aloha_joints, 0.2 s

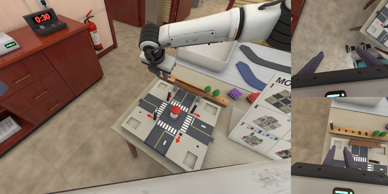R joints 100 19 -111 89 -105 84 -66, 562 -146 942, 34 -31 -89, -67 -75 1, 32. L joints -8 123 32 113 128 -95 36, 340 334 1163, 0 0 -100, 0 -100 0, 128. Torso joints 384. Base. Camera 144 -9 1345, 60 -8 -80, -13 -99 0
[-0.133, 2.144, 0.552, 1.966, 2.243, -1.662, 0.630, 1.00, 1.752, 0.329, -1.934, 1.559, -1.834, 1.459, -1.152, 0.25, 0.384, 0.000, 0.000, 0.000]

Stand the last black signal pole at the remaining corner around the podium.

[-0.133, 2.144, 0.551, 1.965, 2.243, -1.663, 0.630, 1.00, 1.727, 0.300, -1.944, 1.370, -1.864, 1.399, -1.294, 0.25, 0.384, 0.000, 0.000, 0.000]
